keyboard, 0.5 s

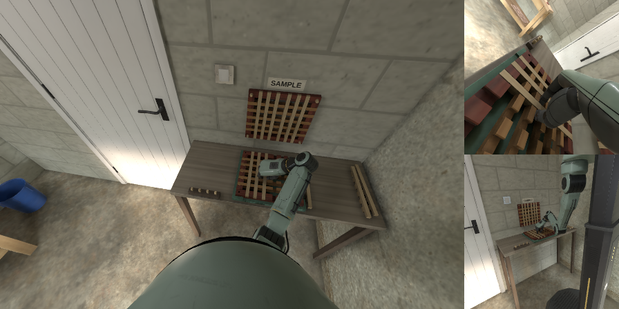R 171 758 501, 1 96 30, -98 -5 21, 2, tips 20 41 148, 21 71 150, 8 54 76, -14 51 68. Base. Head 1 49. Camera 796, 0 76 66, 100 0 0

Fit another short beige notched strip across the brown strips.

> a1 f1 z2 thumb -2 -15 4 index -2 14 4
